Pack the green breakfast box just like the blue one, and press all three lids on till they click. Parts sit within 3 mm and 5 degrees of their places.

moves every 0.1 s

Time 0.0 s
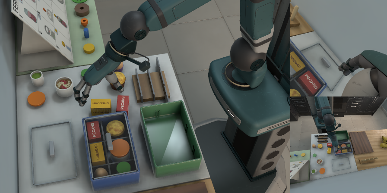C552 R468728434500600499408500462096t515488623i521606624m504606625e572656483

hold
Rm500498500
Ri498500500m500481499
Ri496500500m500456485
Ri495500500m501445462
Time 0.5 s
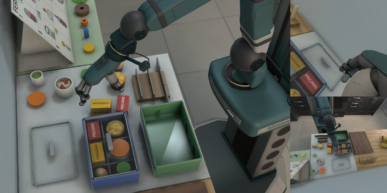C552 R468728434500600499408500462086t515488623i518605624m504572617e572656483

Rm502459456
Ri498500500m502482469
Rm501496487
Rm500499494
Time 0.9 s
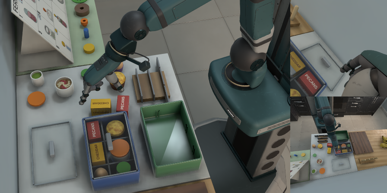C552 R468728434500600499408500462072t515488623i516605624m506544578e572656483

Rt500501500i499499500m500500495
Rt500511501i499489501
Rt500514501
Rt500515501i500486501
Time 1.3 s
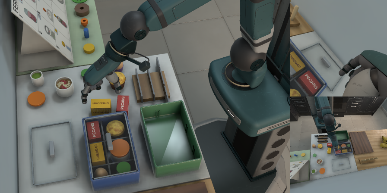C552 R468728434500600499408500462055t515499624i515595625m506544574e572656483

Rt500512500i501488500
Rt500508501i501490501m500500499
Rt500505500i500496500m500500501
Rt500509500i500492500m500500499
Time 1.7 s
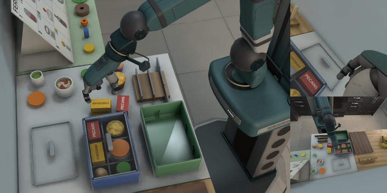C552 R468728434500600499408500462039t515509625i515584626m506543574e572656483

Rt501518498i501483498m500500497
Rt500503500i500496500m500500499
Rt499493500i499508500m500500502
Rt499489500
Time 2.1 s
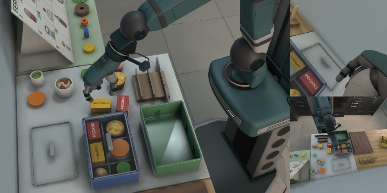C552 R468728434500600499408500462033t515514625i515580625m506543574e572656483

hold
Ri500502500
hold
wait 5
Re499496500
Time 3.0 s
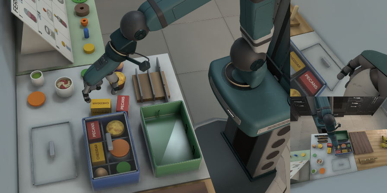C552 R468728434500600499408500462039t515510624i515584625m506544575e572656483

hold
R500501500e498493499
Re498491499
Re497490499
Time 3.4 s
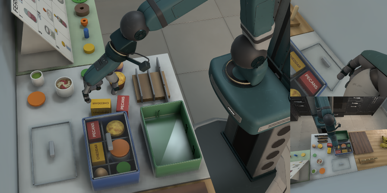C552 R468728434500600499408500462039t515510624i515584625m506544575e571653482

Re497491499
Re497490499
Re497489499
Re496488498
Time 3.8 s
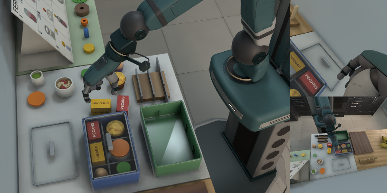C552 R468728434500600499408500462039t515510624i515584625m506544575e570649482

Re495487498
Re495486498
Re495485498
Re494485497
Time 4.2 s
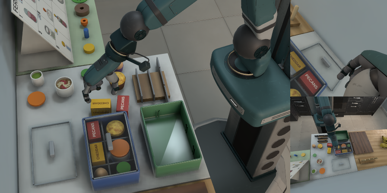C552 R468728434500600499408500462039t515510624i515584625m506544575e568642481

Re493484497
R500501500e492483497
Re492483497
Re492483496
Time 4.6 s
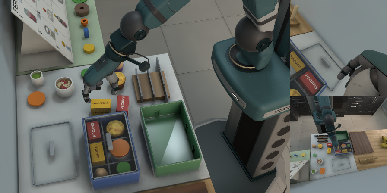C552 R468728434500600499408500462039t515510624i515584625m506544575e565635479

Re491483496
Re491483496
Re490483496
Re490483496
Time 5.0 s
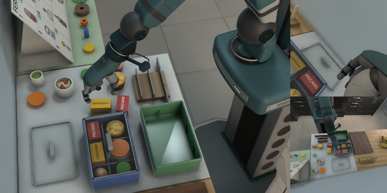C552 R468728434500600499408500462039t515510624i515584625m506544575e561628478

Re489483495
Re488483495
Re488483495
Re488484495
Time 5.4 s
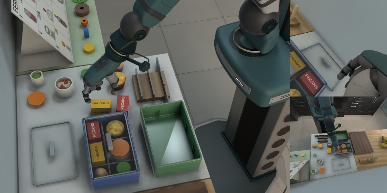C552 R468728434500600499408500462039t515510624i515584625m506544575e556620476

Re488485495
Re488486495
Re488486495
Re487486495
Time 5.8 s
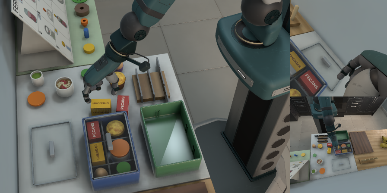C552 R468729434500600499408500462039t515510624i515584625m506544575e550614473

Re487486494
Re486487494
Re486487494
Re486488494
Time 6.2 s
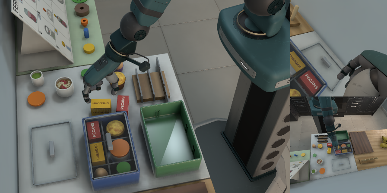C552 R468728434500600499408500462039t515510624i515584625m506544575e544608471

Re486489494
Re486489494
Re486489494
Re486490494
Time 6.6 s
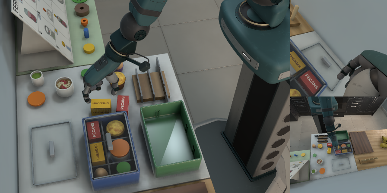C552 R468729434500600499408500462039t515510624i515584625m506544575e538603468

Re486490494
Re486491494
Re487491494
Re487492495
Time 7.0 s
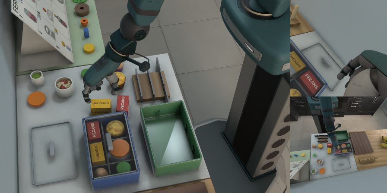C552 R468729434501600499408500462039t515510624i515584625m506544575e532599465

Re487492495
R500499500e487492495
Re487493495
Re488494495
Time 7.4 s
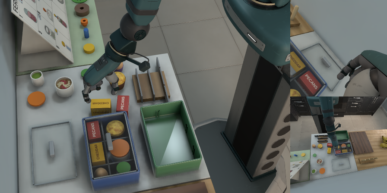C552 R468728434501600499408500462039t515510624i515584625m506544575e526595463

Re489495496
Re491496496
Re492496497
Re493497497
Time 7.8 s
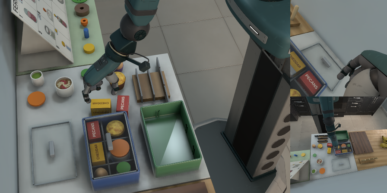C552 R468728434500600499408500462039t515510624i515584625m506544575e522594461

Re494497498
Re495497498
Re495497498
R500499500
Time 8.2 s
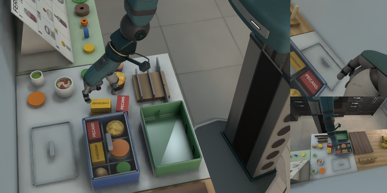C552 R468728434500600499408500462039t515510624i515584625m506544575e519593460

Re497498499
hold
Re497498499
hold
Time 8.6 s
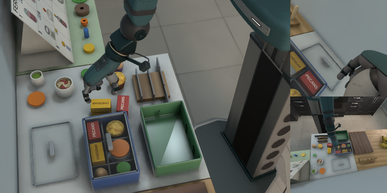C552 R468728434500600499408500462039t515510624i515584625m506544575e518592460

hold
hold
hold
R502505517499503503500
R505511535498507506500
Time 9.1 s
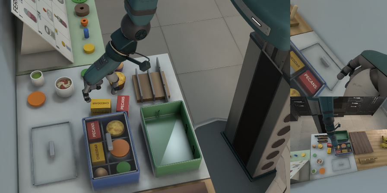C552 R468729436499600499407498464039t515510624i515584625m506544575e517592461

R507515546498509507500
R507517551498510508500
R507517552499511509500
R508517553499511510500
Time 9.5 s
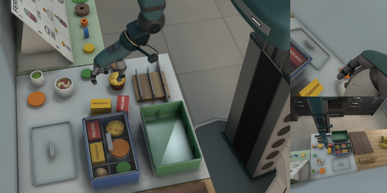C552 R471736457486599497403486478039t515510624i515584625m506544575e509600470

R508518554500512510500
R507518554500512509500
R507518553500513509500
R508518552501513509500
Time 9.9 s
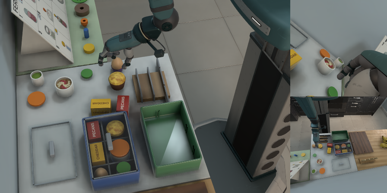C552 R474744480472596500404472496039t515510624i515584625m506544575e501614484

R507516547502511508500
R505513538502509507500
R503507522501506504500
R502502508
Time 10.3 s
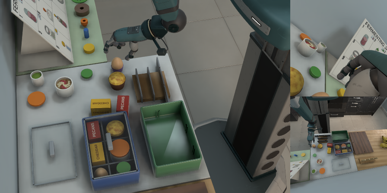C552 R476749495463593505407463508039t515510624i515584625m506544575e499625496

hold
R500500501
hold
hold
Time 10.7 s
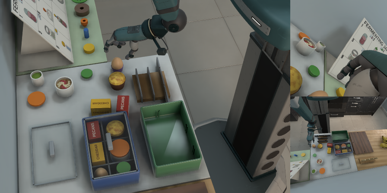C552 R476749496463593506408463509039t515510624i515584625m506544575e499625497

R499509499
R499518499
R499521499
R500519500
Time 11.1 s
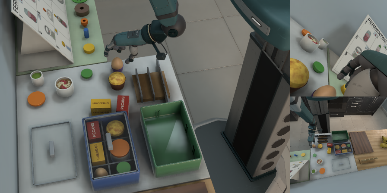C552 R475755496463593506407463509039t515510624i515584625m506544575e498632497

R501515500
R501511500
R500506500
hold
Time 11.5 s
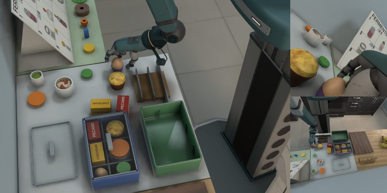C552 R476761496463593506407463509039t515510624i515584625m506544575e497637497

hold
Rt500506500i500495500
hold
Rt500506500i500495500
Rt500504500i500495500
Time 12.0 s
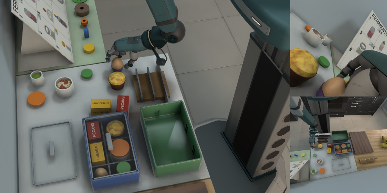C552 R476761496463593506407463509032t515515624i515579625m506544575e497637497

Rt500503500i500495500
Rt500503500i500495500
Rt500503500i500495500
Rt500504500i500495500
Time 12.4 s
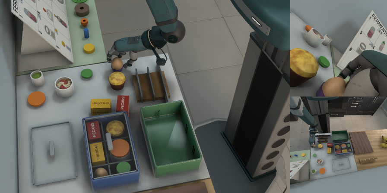C552 R476760496463593506407463509025t515518624i515574626m506544575e497637497

Rt500499500i500498500
Rt501503500i501496499m500500499
Rt501507499i501492498m500500497
Rt501511498i501490498
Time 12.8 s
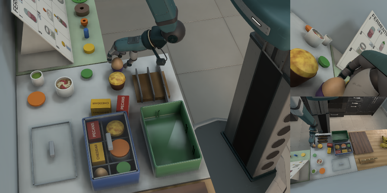C552 R476760496463593506407463509024t515519624i516572625m506544573e497637497

Rm500500497
Rt501511498i501490498m500500497
R499498500m500500497
R500489500m500500497
R500478499m500500497
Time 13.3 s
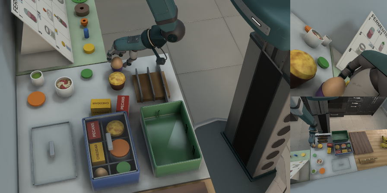C552 R475758496463593506407463509023t515520624i515572625m506544569e498635497

R501465498500499500500
R503458494500498500500m500500497
R508464479500494501500
R514477463500490501500m500500497
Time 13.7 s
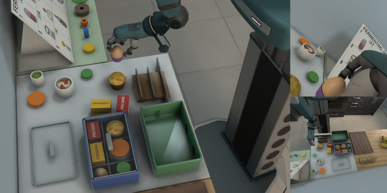C552 R477743491463593505407462505023t515520624i515572625m506544565e500619493

R518489454500487501500
R519497450500486502500
R520501448499485502500m500501499
R520501448499484501500
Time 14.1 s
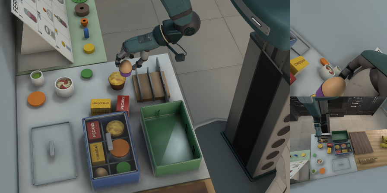C552 R485740471460592497409460486023t515520624i515572625m506544563e500620476

R520500447500483501500
R520500447499483501500
R521500448499484501500
R520500448499484501500
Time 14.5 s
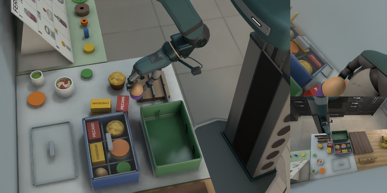C552 R494740448461591487416459464024t515520624i515572625m506545563e505622456

R520500447499483501500
R520500447499484501500
R521500448498484501500
R521500448498485501500
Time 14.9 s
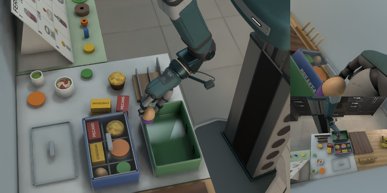C552 R502740425464590477428457445024t515520624i515572625m506545563e515621439

R520499448499485501500
R519499449499486501500
R517503457498489501500
R513506468499492500500
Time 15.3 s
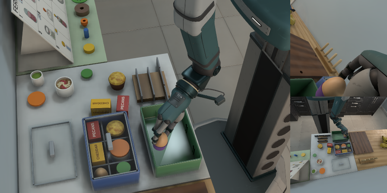C552 R510740404468589469441455433024t515520624i515572625m506545563e526620426

R508504482499496500500
hold
hold
R500499500500500500500
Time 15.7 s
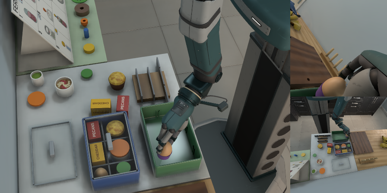C552 R512741400469589467444454431024t515520624i515572625m506545563e528621424

R500501500
R499508500
R499515500
R499518500
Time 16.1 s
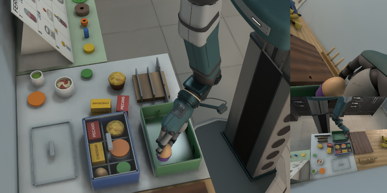C552 R512745400469589467444454431024t515520624i515572625m506545563e527625423

R500518500
R500518501
R500518501
R500517500
